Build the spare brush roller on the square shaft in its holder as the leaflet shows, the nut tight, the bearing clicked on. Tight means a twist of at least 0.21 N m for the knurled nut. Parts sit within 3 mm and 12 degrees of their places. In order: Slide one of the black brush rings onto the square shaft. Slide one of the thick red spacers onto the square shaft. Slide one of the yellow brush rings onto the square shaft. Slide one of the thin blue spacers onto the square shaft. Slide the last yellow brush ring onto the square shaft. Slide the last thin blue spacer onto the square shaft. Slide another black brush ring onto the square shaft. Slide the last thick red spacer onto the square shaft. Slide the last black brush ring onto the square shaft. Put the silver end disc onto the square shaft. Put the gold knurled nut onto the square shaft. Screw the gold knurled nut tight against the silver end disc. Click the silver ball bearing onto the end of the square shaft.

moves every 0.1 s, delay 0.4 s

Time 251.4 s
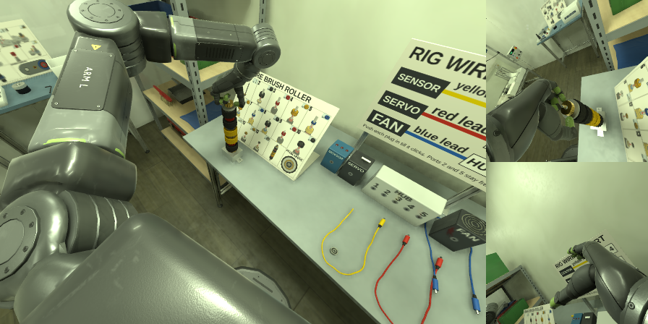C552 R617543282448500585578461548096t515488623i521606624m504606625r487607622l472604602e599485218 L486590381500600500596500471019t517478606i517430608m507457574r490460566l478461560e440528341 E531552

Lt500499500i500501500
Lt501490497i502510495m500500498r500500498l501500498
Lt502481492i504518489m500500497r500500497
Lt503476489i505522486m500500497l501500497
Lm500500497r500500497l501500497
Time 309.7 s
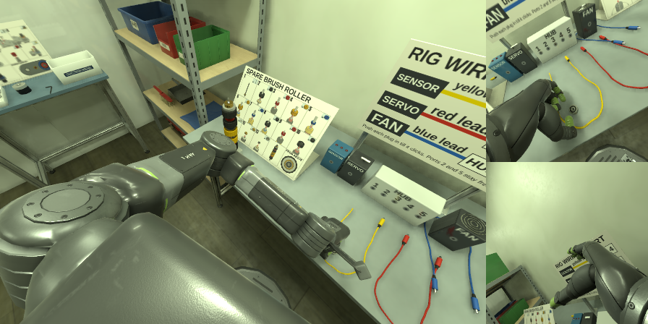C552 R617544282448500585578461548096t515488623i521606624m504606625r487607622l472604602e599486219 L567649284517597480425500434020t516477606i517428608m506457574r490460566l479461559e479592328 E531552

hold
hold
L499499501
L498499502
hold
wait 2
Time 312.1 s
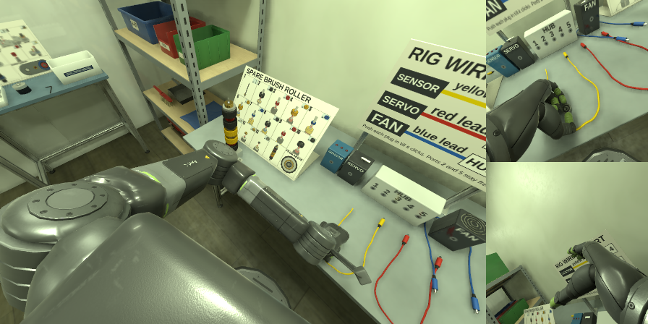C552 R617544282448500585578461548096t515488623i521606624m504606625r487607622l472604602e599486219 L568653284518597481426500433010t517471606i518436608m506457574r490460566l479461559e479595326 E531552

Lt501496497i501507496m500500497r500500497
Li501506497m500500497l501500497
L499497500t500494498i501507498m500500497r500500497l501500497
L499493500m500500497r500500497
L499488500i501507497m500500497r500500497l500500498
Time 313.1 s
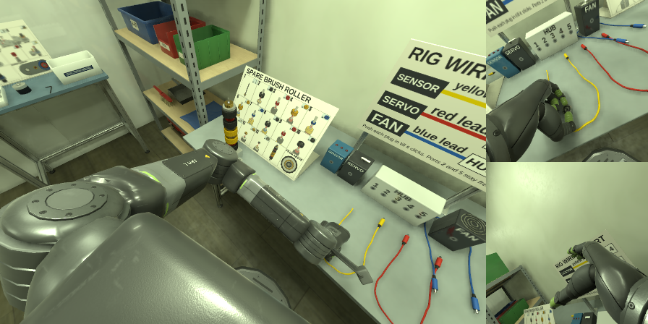C552 R617544282448500585578461548096t515488623i521606624m504606625r487607622l472604602e599486219 L568650284518597481426500433007t518469607i518439608m506457569r490460561l479461555e480593327 E531552

L499484499m500499498r500499498
L499492500
L499497500
Lm500499499r499499499l500499499
hold
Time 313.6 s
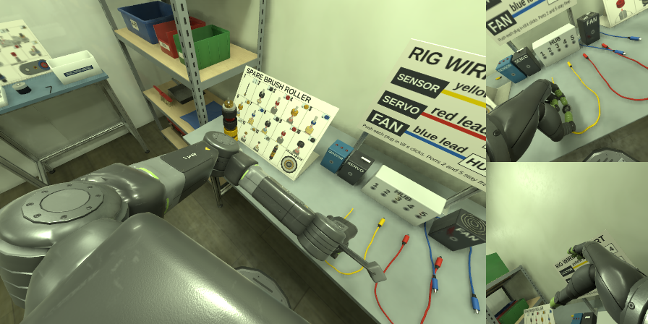C552 R617544282448500585578461548096t515488623i521606624m504606625r487607622l472604602e599485218 L568639284518597481426500433007t518469607i518438608m506457565r490459558l479460552e481589329 E531552

L496494504500499500500
L492485511500497500500e494489508
L486477522500495500500e487484514
L480473530499493500500e478483517
L476473537499491500500e471483517
L475471540500490499500e468481517
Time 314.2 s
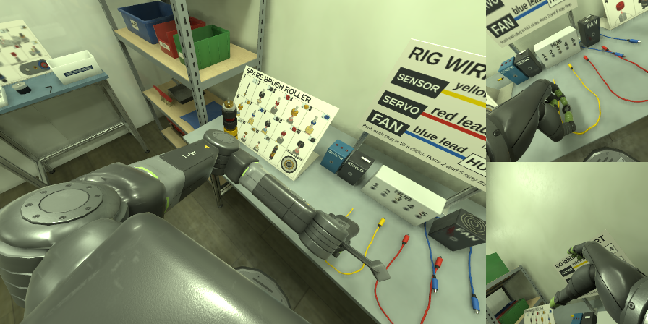C552 R617544282448500585578461548096t515488623i521606624m504606625r487607622l472604602e599485219 L567637285518597481427500432008t518469607i518438608m506455563r490458556l478459551e480587331 E531552

L474472541500490499500e466480515
L474472540500491500500
L474471541499491500500
L474472541499490500500
L474471540500490500500e466478507
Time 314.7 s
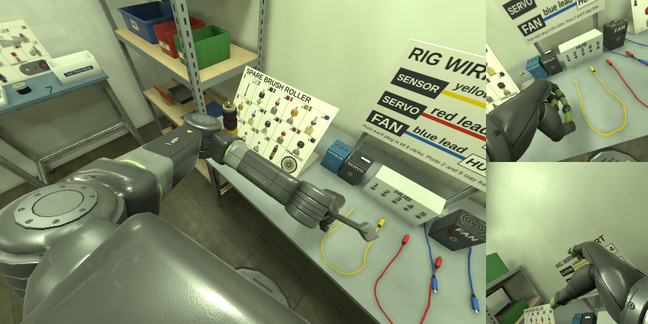C552 R617544282448500585578461548096t515488623i521606624m504606625r487607622l472604602e599486218 L557623302521596483437500422008t518469607i518438608m506455563r490458556l478459551e466578339 E531552

L474470538500490500500e468478505
L473469538500491500500e467476503
L473469537500491500500
L472468536501491500500
L470469535500490500500
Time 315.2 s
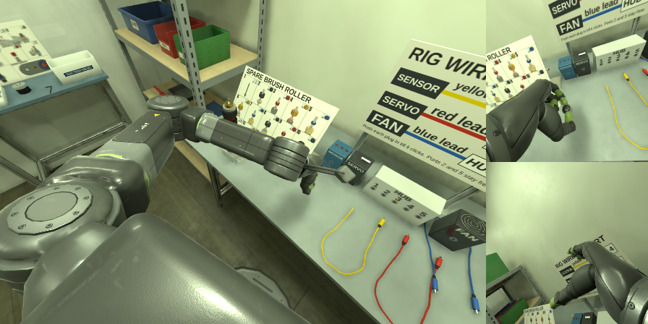C552 R617544282448500585578461548096t515488623i521606624m504606625r487607622l472604602e600486218 L545609323524596486451500413008t518469607i518438608m506455563r490458556l478459551e448568343 E531552

L468471536500490500500
L466474536500491500500
L464477535500492501500
L463480534500492501500e466486488
Re500500500 L462482535501492501500
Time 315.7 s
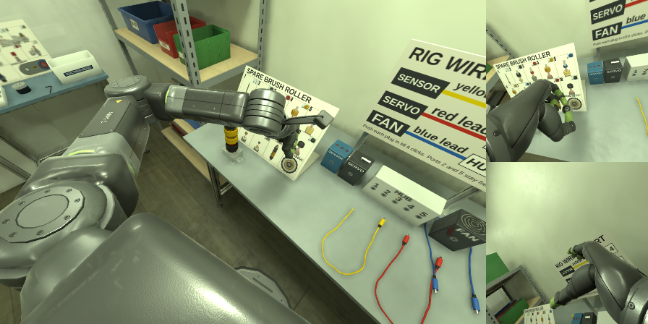C552 R617544282448500585578461548096t515488623i521606624m504606625r487607622l472604602e600486218 L531594342527596490467500406008t518469607i518438608m506455563r490458556l478459551e431558342 E531552

L461484536501492501500
L460488535500492501500
L460485535501492501500e476491486
L461489535500492501500e476491486
L463493533500493501500e481495487
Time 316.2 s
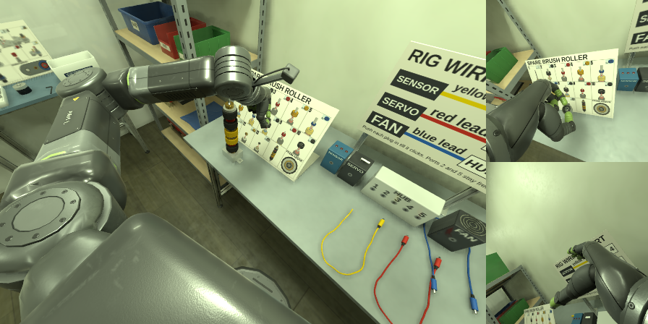C552 R617544282448500585578461548096t515488623i521606624m504606625r487607622l472604602e600486218 L510583362527596495482500402008t518469607i518438608m506455563r490458556l478459551e415553335 E531552

L468498528500494501500
L476502521501495501500
L484504513
L493502506
L499500501500499500500
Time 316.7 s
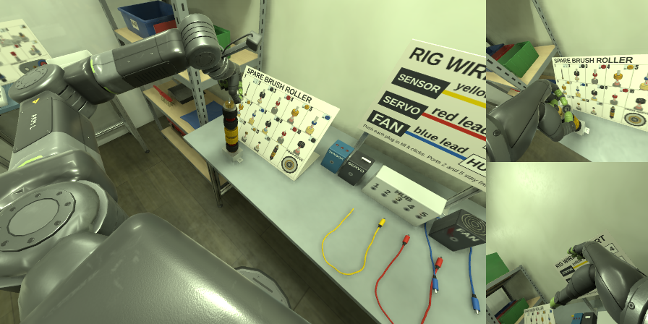C552 R617544282448500585578461548096t515488623i521606624m504606625r487607622l472604602e600486218 L492579378526597498494500400008t518469607i518438608m506455563r490458556l478459551e404550329 E531552

L501499499
hold
L501500498
L501504498
L500506498
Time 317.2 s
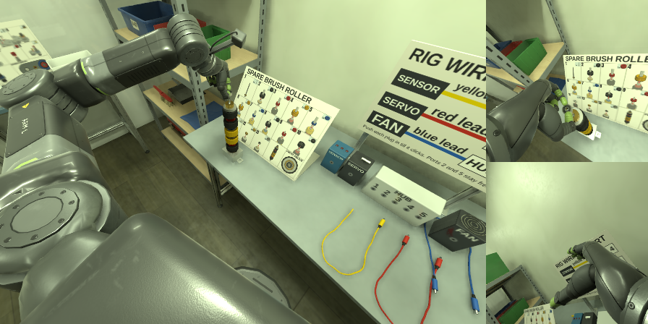C552 R617544282448500585578460548096t515488623i521606624m504606625r487607622l472604602e600486218 L487580383526597499498500400008t518469607i518438608m506455563r490458556l478459551e403551327 E531552

L500506499
L500506499
L500505499
L500504499
L500503499
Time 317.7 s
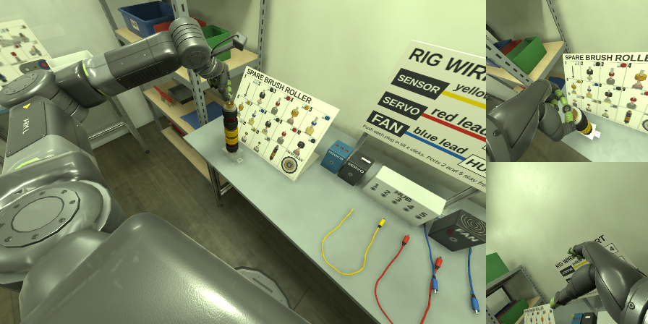C552 R617544282448500585578460548096t515488623i521606624m504606625r487607622l472604602e600486218 L487582383525597500498500400008t518469607i518438608m506455563r490458556l478459551e402551327 E531552

L500503499
hold
hold
hold
hold
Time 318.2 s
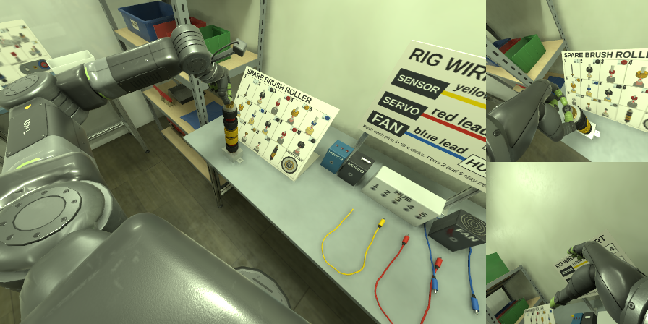C552 R617544282448500585578460548096t515488623i521606624m504606625r487607622l472604602e600486218 L487585382525597500498500400008t518469607i518438608m506455563r490458556l478459551e402552327 E531552

hold
L501498499
hold
Lt499495497i502508496r500499500
L501499499
hold
Lt500492496i502510494
L500500499t501485492i503516490m500500502r500500501l501500501
Lt502477486i504523483m500500501
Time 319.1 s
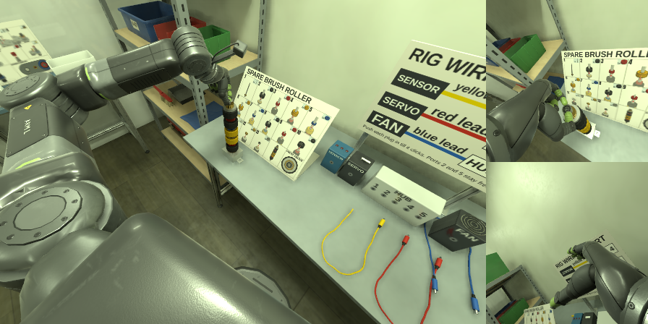C552 R617544282448500585578460548096t515488623i521606624m504606625r487607622l472604602e600486218 L487585382525597500498500400008t517469607i518438608m506455563r490458556l478459551e402552327 E531552

L500501499t503476485
L500502499t503475485i506524483m500500499r500500499
L500503499l500500499
L500503499r500499499
L500504499
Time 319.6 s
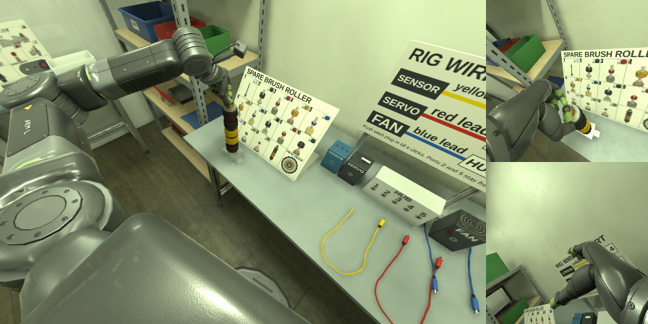C552 R617544282448500585578460548096t515488623i521606624m504606625r487607622l472604602e600486218 L487585382526597500498500400007t517469607i518439608m506455564r490457557l479459552e402552327 E531552

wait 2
L500502500t503479488i505522485m500500499
L500501500t502483491i504518489r500500499l500499500
L500499500t501488494i503514492
L500498500t501491496i502512494
L500497500t501493497i502510495
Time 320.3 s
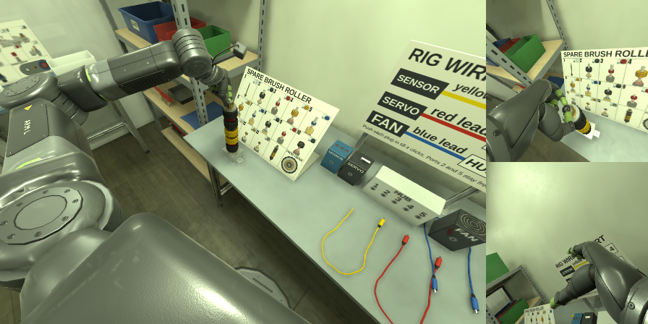C552 R617544282448500585578460548096t515488623i521606624m504606625r487607622l472604602e600486219 L487586382526597500498500400007t516469607i518438609m506455563r490457556l478459551e402552327 E531552

L500495499t500494497i501509495
L500494499t501495497i502508495
L501494499i502507496
L501495499
Lt500496498i501506497m500500501r500500501l500501501
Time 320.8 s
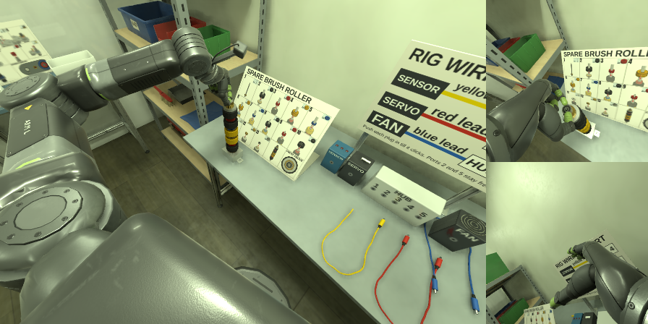C552 R617544282448500585578461548096t515488623i521606624m504606625r487607622l472604602e600486218 L487586382525597499498500400007t517469607i518439609m506455562r490457555l478458551e402552327 E531552

hold
Lm500500502r500501502l501501501
Lt501496498i500504498
Lt501498499i500501500l501500501
Lt500501501i499499502m500501510r500502509l501502508
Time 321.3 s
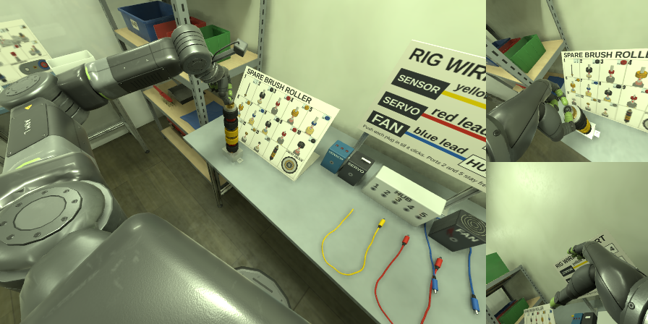C552 R617544282448500585578460548096t515488623i521606624m504606625r487607622l472604602e600486218 L487584382525597499498500400007t517469607i519439609m506455563r490457556l478458551e402552327 E531552

Lt500498501i500503502
Lt500497501
Lt500496500i501505500l500500502
L500499499t500501500i500495500
L500498499t500508501i499488500
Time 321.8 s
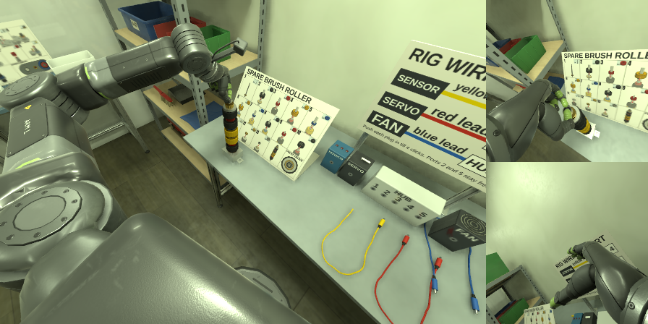C552 R617544282448500585578460548096t515488623i521606624m504606625r487607622l472604602e600486218 L487584382526597500498500400000t518465606i519444607m506456569r490459562l479460556e402552327 E531552

Lt499513501i497483500
L500497499t499512501i498486500
L500496499t499509501
L500487499t500504499
L500477499t500502499
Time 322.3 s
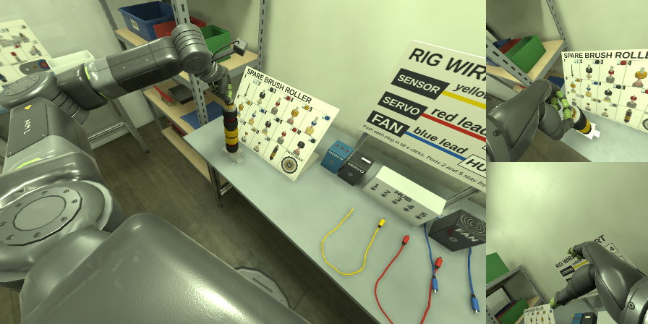C552 R617544282448500585578460548096t515488623i521606624m504606625r487607622l472604602e600486218 L487584382525597500498500400004t518467607i519439608m506456574r490460566l479461560e402552327 E531552

L500466499t500501499
L500460497t500502500i500498500
L495460483500500499500t499507501i499493500
L489464467t500502500i500498499
L486471456t499506502i499495501
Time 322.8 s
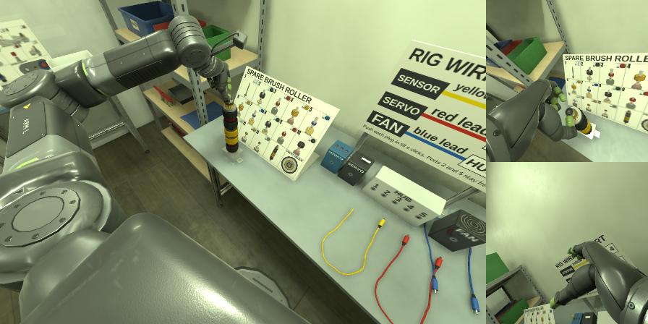C552 R617544282448500585578460548096t515488623i521606624m504606625r487607622l472604602e600486218 L487578382526597500498500400020t517478606i517428608m506456574r490460566l479461560e404550328 E531552

L487477454t499503502i499499500
L489484459t499508506i499493507
L493489468t499507508i499492510
L497495481499501501500
hold
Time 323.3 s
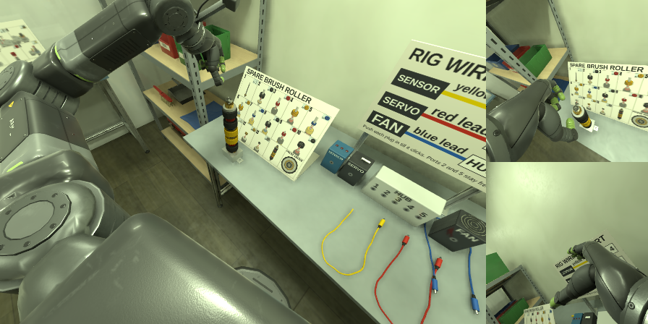C552 R617544282448500585578460548096t515488623i521606624m504606625r487607622l472604602e600486218 L483560369527596500498501400029t516483608i516423608m506456574r490460566l479461560e399546325 E531552

Lt500501502
hold
hold
L500499499
hold
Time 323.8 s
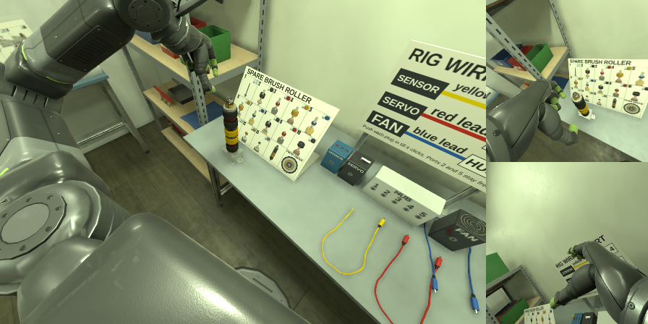C552 R617544282448500585578460548096t515488623i521606624m504606625r487607622l472604602e600486218 L481557358526597500498500400041t515491616i515414618m506456574r490460566l479461560e397545323 E531552

hold
hold
hold
hold
hold
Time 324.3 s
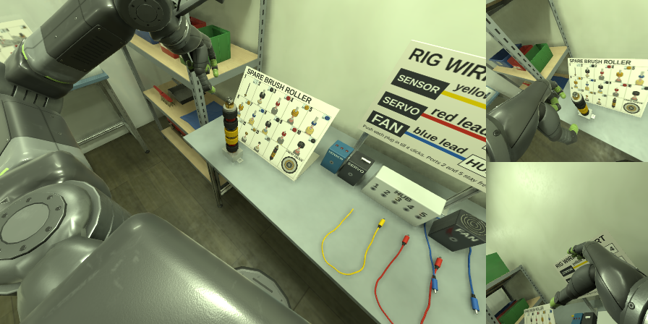C552 R617544282448500585578460548096t515488623i521606624m504606625r487607622l472604602e600486218 L481557358526597499498500400041t515492617i515414618m506456574r490460566l479461560e397545323 E531552

hold
hold
hold
hold
hold
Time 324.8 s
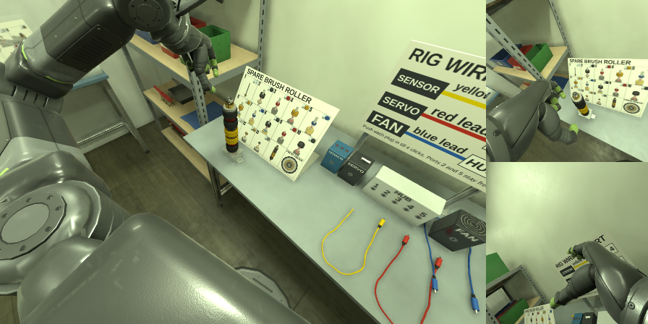C552 R617544282448500585578460548096t515488623i521606624m504606625r487607622l472604602e600486218 L481557358526597499498500400041t515492617i515414618m506456574r490460566l479461560e397545323 E531552

done
